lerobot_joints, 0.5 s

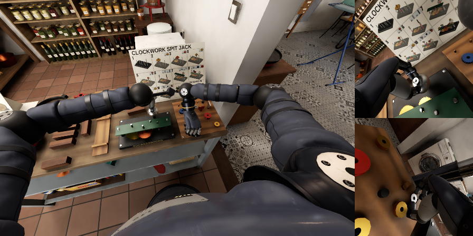R joints 67 38 -89 90 104 -99 -150, 402 -173 825, -8 27 -96, -96 -29 0, 11, tips 17 29 107, 18 65 107, 6 44 75, -10 40 66, -21 39 60. L joints 78 20 -90 104 40 -84 84, 535 -10 930, 1 0 -100, -100 6 -1, 22, tips 15 -29 124, 23 -65 125, 6 -66 125, -10 -41 66, -21 -39 59. Torso joints 702. Base. Camera 119 -20 1403, 55 -16 -82, -28 -96 0
{"right_j1.pos": 66.6, "right_j2.pos": 37.9, "right_j3.pos": -89.0, "right_j4.pos": 89.5, "right_j5.pos": 104.3, "right_j6.pos": -99.2, "right_j7.pos": -150.0, "right_grip.pos": 11, "right_thumb_x.pos": 17.2, "right_thumb_y.pos": 29.0, "right_thumb_z.pos": 106.6, "right_index_x.pos": 17.5, "right_index_y.pos": 65.3, "right_index_z.pos": 107.1, "right_middle_x.pos": 6.0, "right_middle_y.pos": 43.8, "right_middle_z.pos": 74.6, "right_ring_x.pos": -10.1, "right_ring_y.pos": 40.3, "right_ring_z.pos": 66.3, "right_little_x.pos": -21.3, "right_little_y.pos": 38.7, "right_little_z.pos": 59.9, "left_j1.pos": 77.7, "left_j2.pos": 19.5, "left_j3.pos": -90.1, "left_j4.pos": 103.8, "left_j5.pos": 40.4, "left_j6.pos": -83.8, "left_j7.pos": 83.7, "left_grip.pos": 23, "left_thumb_x.pos": 14.9, "left_thumb_y.pos": -28.6, "left_thumb_z.pos": 124.5, "left_index_x.pos": 23.4, "left_index_y.pos": -65.1, "left_index_z.pos": 125.0, "left_middle_x.pos": 6.3, "left_middle_y.pos": -65.9, "left_middle_z.pos": 125.4, "left_ring_x.pos": -10.3, "left_ring_y.pos": -40.6, "left_ring_z.pos": 65.7, "left_little_x.pos": -21.5, "left_little_y.pos": -39.0, "left_little_z.pos": 59.1, "t1.pos": 701.9, "forward.pos": 0.0, "left.pos": 0.0, "turn_left.pos": 0.0}

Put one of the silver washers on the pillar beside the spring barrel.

{"right_j1.pos": 66.5, "right_j2.pos": 37.7, "right_j3.pos": -89.0, "right_j4.pos": 89.2, "right_j5.pos": 104.2, "right_j6.pos": -98.9, "right_j7.pos": -150.3, "right_grip.pos": 6, "right_thumb_x.pos": 18.1, "right_thumb_y.pos": 32.2, "right_thumb_z.pos": 105.0, "right_index_x.pos": 18.6, "right_index_y.pos": 60.7, "right_index_z.pos": 105.7, "right_middle_x.pos": 6.0, "right_middle_y.pos": 43.7, "right_middle_z.pos": 71.6, "right_ring_x.pos": -10.1, "right_ring_y.pos": 40.2, "right_ring_z.pos": 63.3, "right_little_x.pos": -21.3, "right_little_y.pos": 39.7, "right_little_z.pos": 57.9, "left_j1.pos": 77.7, "left_j2.pos": 19.5, "left_j3.pos": -90.1, "left_j4.pos": 103.6, "left_j5.pos": 40.5, "left_j6.pos": -83.7, "left_j7.pos": 83.6, "left_grip.pos": 23, "left_thumb_x.pos": 15.1, "left_thumb_y.pos": -29.0, "left_thumb_z.pos": 124.6, "left_index_x.pos": 23.3, "left_index_y.pos": -65.0, "left_index_z.pos": 125.0, "left_middle_x.pos": 6.3, "left_middle_y.pos": -65.9, "left_middle_z.pos": 125.5, "left_ring_x.pos": -10.3, "left_ring_y.pos": -40.4, "left_ring_z.pos": 65.2, "left_little_x.pos": -21.1, "left_little_y.pos": -39.1, "left_little_z.pos": 59.1, "t1.pos": 701.6, "forward.pos": 0.0, "left.pos": 0.0, "turn_left.pos": 0.0}
